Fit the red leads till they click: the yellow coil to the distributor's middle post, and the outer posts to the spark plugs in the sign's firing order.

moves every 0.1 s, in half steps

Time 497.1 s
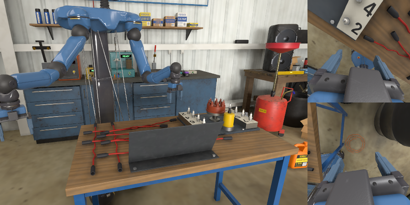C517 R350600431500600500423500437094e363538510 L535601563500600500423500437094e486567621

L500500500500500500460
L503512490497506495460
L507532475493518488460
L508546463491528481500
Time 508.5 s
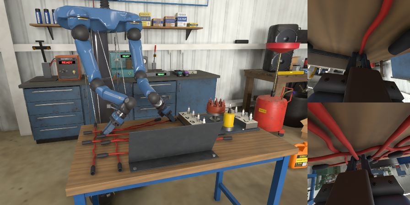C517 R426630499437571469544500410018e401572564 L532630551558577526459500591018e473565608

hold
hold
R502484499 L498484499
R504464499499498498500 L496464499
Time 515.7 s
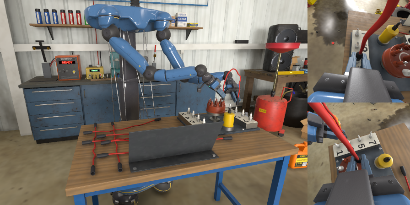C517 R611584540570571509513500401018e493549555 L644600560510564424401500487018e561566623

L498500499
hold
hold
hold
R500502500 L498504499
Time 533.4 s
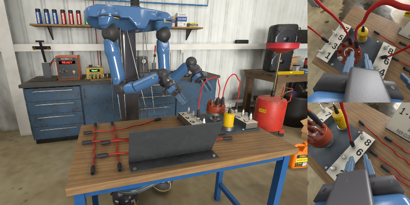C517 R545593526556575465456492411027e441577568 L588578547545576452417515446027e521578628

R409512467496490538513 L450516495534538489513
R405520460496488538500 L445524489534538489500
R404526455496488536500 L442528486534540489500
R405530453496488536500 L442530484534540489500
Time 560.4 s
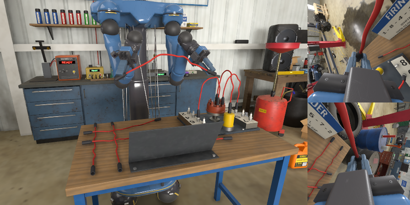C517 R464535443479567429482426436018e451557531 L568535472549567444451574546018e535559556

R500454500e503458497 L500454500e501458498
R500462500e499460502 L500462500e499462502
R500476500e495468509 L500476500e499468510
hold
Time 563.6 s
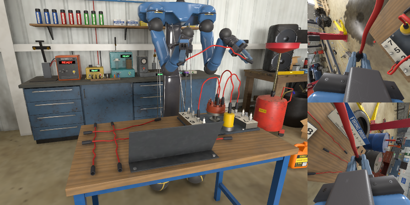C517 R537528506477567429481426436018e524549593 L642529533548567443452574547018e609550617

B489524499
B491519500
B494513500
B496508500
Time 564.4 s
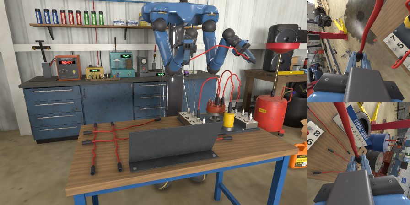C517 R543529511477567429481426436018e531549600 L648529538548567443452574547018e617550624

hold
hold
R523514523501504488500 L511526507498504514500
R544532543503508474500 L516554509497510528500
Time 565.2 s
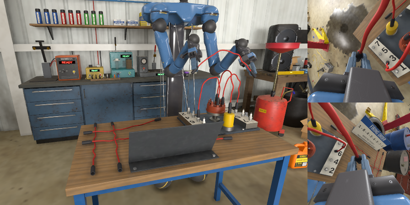C517 R562543529497575434447443437018e530554612 L655552541509577437433552553018e625555636

R576566570509512451500 L521592516497518551500
R575570566507514450500 L516592519497518551500
R576576562505514450500 L508594523497516549500
R576580556503514449500 L500594523497516549500
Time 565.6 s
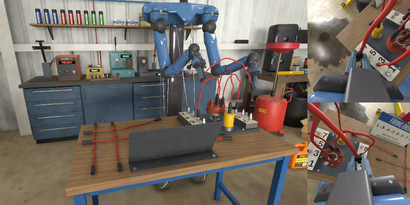C517 R578559543519576437424471442018e524559626 L658573545473572436425526561018e630557644

R571584542501514451500 L488594520500518548500
R564584524498512454500 L478592513501518544500
R554580500498508462500 L468584495501514535500
R542570482497506472500 L463570484501508525500
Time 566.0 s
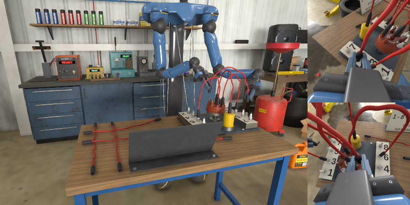C517 R592577547535567435414496449018e515561637 L653592546445559441428503570018e634556644

R528556472496504482500 L466554478503506513500
R517540474 L475538479
R509520484 L485520488
hold
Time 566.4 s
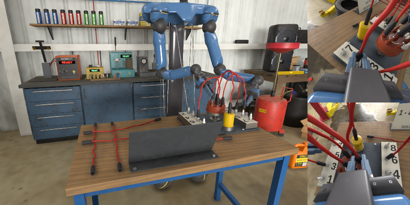C517 R595584542538564434413500450018e516561636 L648600543442557442430500571018e635554640

hold
hold
hold
hold
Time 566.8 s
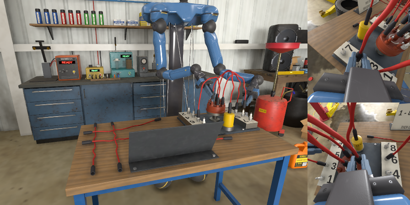C517 R595584543538564433413500450018e516561636 L648599543442557442430500571018e635555640

R499500498 L499500498
R499498496
L498498499
hold
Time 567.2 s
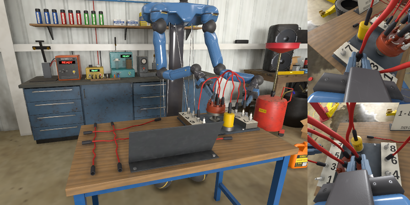C517 R595584542538564433413500450018e516561635 L648599543442557442430500571018e635554640

R499500502
hold
R498502501 L500504500
R498508501 L499510502505500497500
R498514501 L499514502507498496500
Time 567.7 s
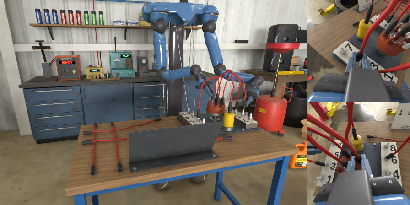C517 R595585542538564433413500450018e516561636 L648601543443559444429499571018e635554640

R498520499 L499518502
R498524499 L499524502
R500524500 L500526500
R500526500502500501500 L502526499501500498500
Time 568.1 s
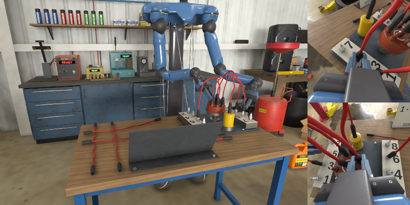C517 R594590542538564433413500450018e515561636 L648606543443560444429499570018e635554639

R500528500504500501500 L502528499503500497500
R499536498507500504500 L502532499
R499548498511500505500 L505536497505500495500
R499558496512500508500 L505544497508500494500
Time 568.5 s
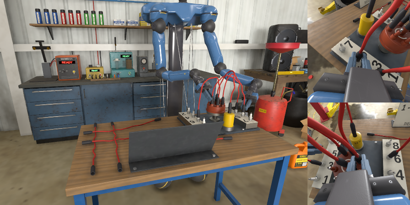C517 R595592542539563433414501450018e516561636 L648607543443560443430501571018e636553637

R499560496514500510500 L505548495
R497556495 L505550495
R497558495514502508500
L505542495512498495500
hold
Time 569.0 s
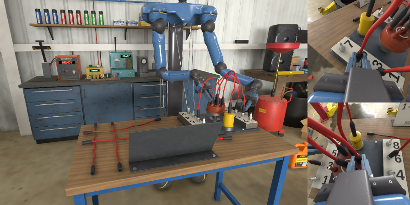C517 R595593542539564433413501450018e516561635 L648608543443560443430500571018e637552636

hold
R498534499509500506500 L505528497507498496500
R498514501505500503500 L502514499504498499500
R498502501503500503500 L500502500
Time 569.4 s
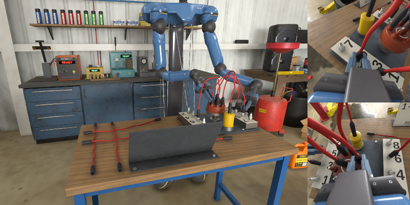C517 R595593542539564434413501450018e515562636 L648608543443559444429499571018e636554638

R499492502501500502500 L499494502502498499500
R499490502 L499492502
L501492502500500500500
hold
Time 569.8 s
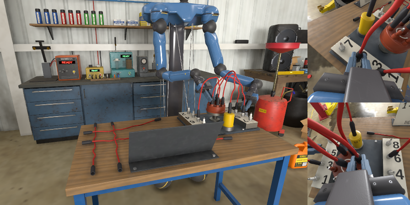C517 R595593542538565434413500450018e515562636 L648608543443560444429499571018e635554639

hold
R499494502498500499510 L499494502500500500510
R499496502496500499509 L500496500498500499509
R499498502
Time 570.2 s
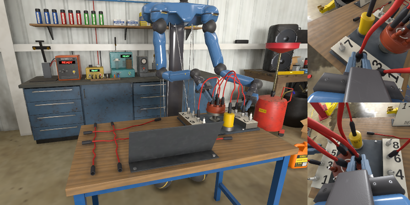C517 R595593542538565434413500450018e515561636 L648608542443560444429499571026e635554639

L499498502
L497506503
R497504503 L499504502
R493494511 L508492508
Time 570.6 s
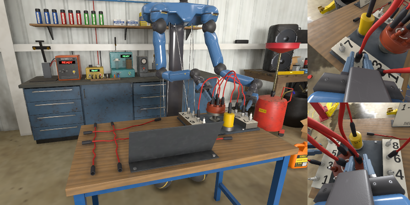C517 R594592542538564433413500450027e515561637 L648607543443560444429499571027e636554639

R486482521 L520480520
R480466536502500501500 L529464531
R475452547504500501500 L537450539501502496500
R473454553509498506500 L541442538501506488500
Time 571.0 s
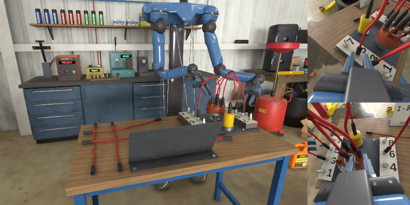C517 R590583551538566435414500450027e510562641 L655599550444562444430501571027e636555642

R473466553514498510500 L544442535502512478500
R477492554522496516500 L545446525503516466500
R481516555530494520500 L544450512505520458500
R483538555531492523500 L543454501504524454500
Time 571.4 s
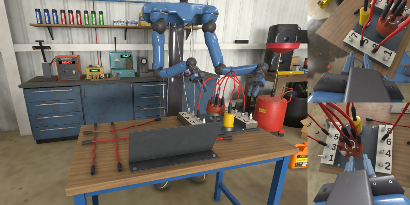C517 R585583563531580449416498446027e509562642 L665587555457577453442516580027e638554642

R482552557531492523513 L543454495504524454513
R483562562533492523500 L543452493505524452500
R483564564533494523500 L544450491505524452500
R483564564533494523500 L544452489503524451500
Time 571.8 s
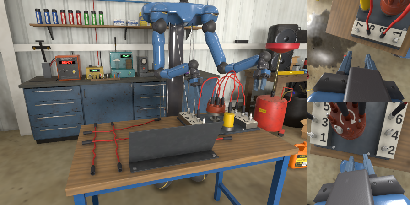C517 R581596576517594471419497441027e510562641 L675576553480590461467531589040e640551635

R483564564532492521500 L545452487503524451500
R483564562532492521500 L547450488505524452500
R483562562531494523500 L545448487505522452500
R484560558531494523500 L545448487504522454500
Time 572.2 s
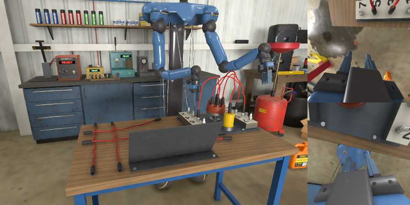C517 R577610590501600495423498437040e512562640 L685565550507594466496535594040e641548629

R485558556530494520500 L543452487504522455500
R486550550526494517500 L538458490503520459500
R490538539521496514500 L529464491503516468500
R494520521512498508500 L516480494501508482500
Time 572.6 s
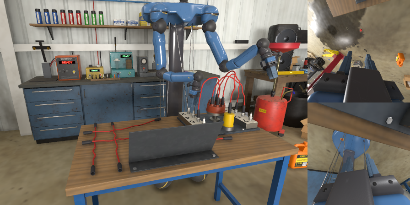C517 R574620599489599512425500434040e515561638 L692556548527590465517531594040e641546626

R498506508
L500500500
hold
B500499500
B502496497
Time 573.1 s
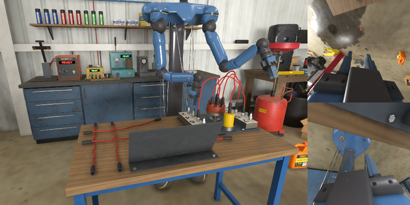C517 R574621600489599513425500433040e515561638 L692556548528589465518531593040e640546626

B506491492
B510485487
B514478481
B517472476
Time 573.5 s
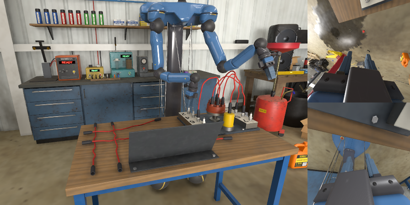C517 R565620593489599513422500437040e509561634 L681557535526589464522531592040e633546617

B520467471
B523462467
B526457463
B528453460
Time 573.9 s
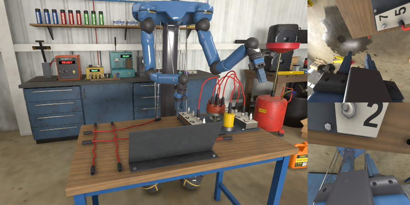C517 R541621578491599514416500446040e491561625 L650557508523589461532531590040e614546596

B529449456
B531446454
B533444452
B534442450
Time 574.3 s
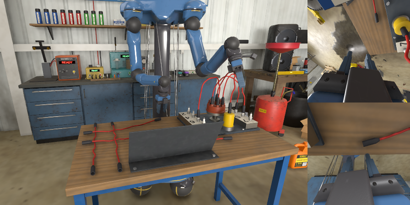C517 R507621562493599516409500458040e465561616 L605557477517589458544531584040e582546571

B534441449
B534441449
B533442450
B533443451
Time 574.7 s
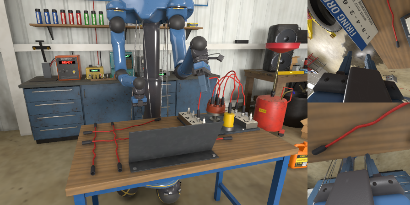C517 R468621550496599517404501473040e435561611 L552557452510589456557531576040e544546548

L501496504 B532445453
B531448455
B529451457
B527455461
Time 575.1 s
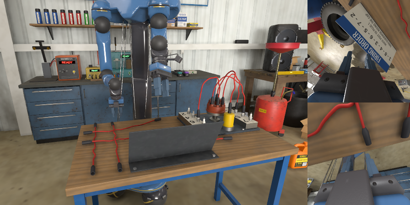C517 R433621545498599517401501486040e408561610 L502556437504589455567530568040e507546532

B524459465
B521464469
B518470473
B515476478
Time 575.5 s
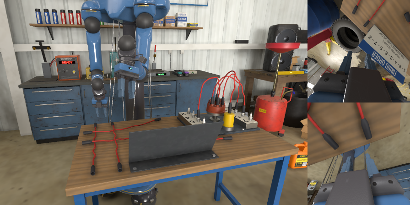C517 R409621545500599517400501495040e389561612 L468556431501589455573530562040e479546525

B512482484
B508487489
B504494494
hold
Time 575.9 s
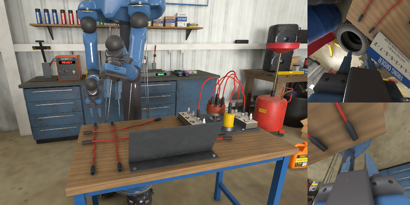C517 R401621545500599517400501498040e382561613 L457556429499589455574530559040e469546522

hold
hold
hold
hold
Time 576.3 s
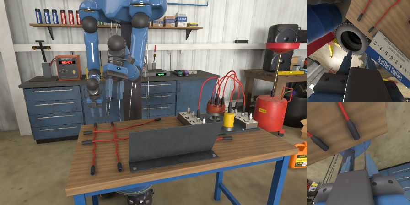C517 R403621545500599517400500498040e382561613 L459556429499589455574531559040e469546522

R499500498 L496504499
R511504491504498499500 L497528495498506493500
R527506485509498498500 L500558492495510488500
R540506476512498495500 L499584487493514486500
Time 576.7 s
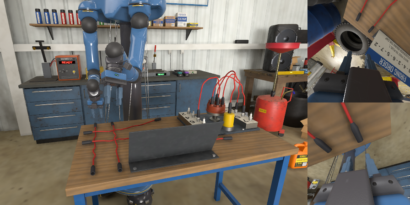C517 R406622543501598521400502497040e383561609 L458565428502588453579528555040e469548525

R548506469512498493500 L498598483492520483500
R551506466513498491500 L496608482492522483500
R551504464515498490500 L494612484490522483500
R551502464517498492500 L496612484491520481500
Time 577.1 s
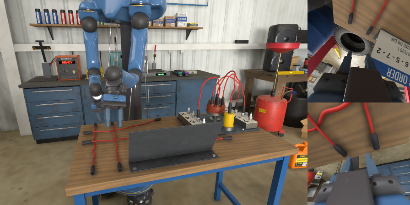C517 R417623535507594532400508496040e388558594 L457589424505585447590519540040e469552532

R551502466517496498500 L500610484489518478500
R549496478517492505500 L507604481490516477500
R546486490518490509500 L515598483490514477500
R538472506517488513500 L521578485489510478500
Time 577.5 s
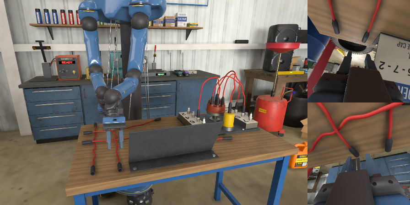C517 R427621531500589545401504491040e397550578 L459611420513580441596505528040e468552532

R526464517513490512500 L522554489490506483500
R512476516508494508500 L512526495494502490500
hold
hold
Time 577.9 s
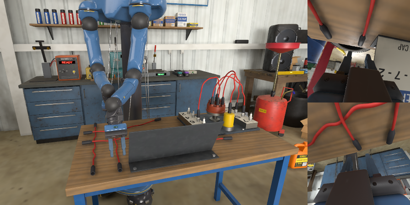C517 R430617534493587550401500487040e401547575 L461616419517576438596500527040e468551531

hold
hold
hold
R502500501 L504500499
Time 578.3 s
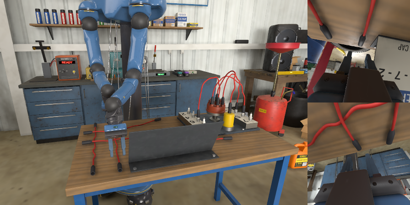C517 R430617534493587550401500487040e401547575 L461617419517577438596500527040e468551531

R504500501 L506498500
R504500501
hold
hold
